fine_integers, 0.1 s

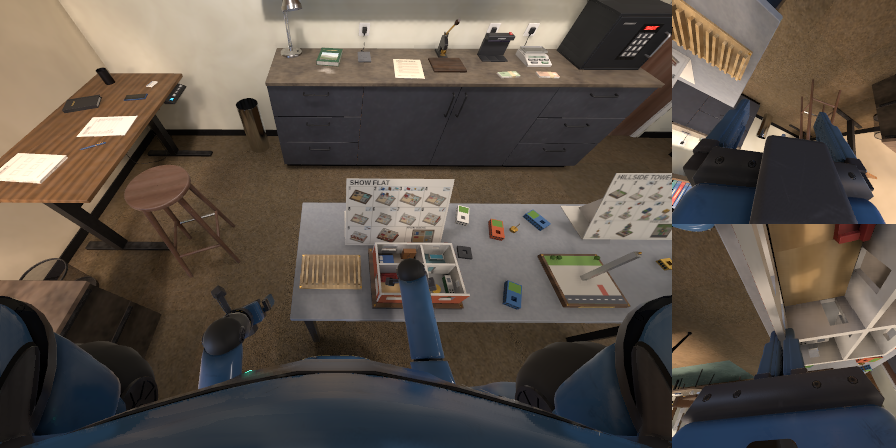R 370 -310 116, 0 -45 -89, 100 0 0, 7. L 299 241 219, 50 6 -87, -40 90 -17, 94. Base. Head 0 56. Camera 101 0 951, 56 0 -83, 0 -100 0
36963,-31021,11615,19630,19570,-4715,725,29906,24113,21853,-5993,25498,-772,9375,0,0,0,-5,9770

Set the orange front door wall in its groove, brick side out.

37022,-31039,11435,19629,19571,-4713,0,29904,24119,21852,-5993,25498,-773,9375,-4,11,1,-3,9770
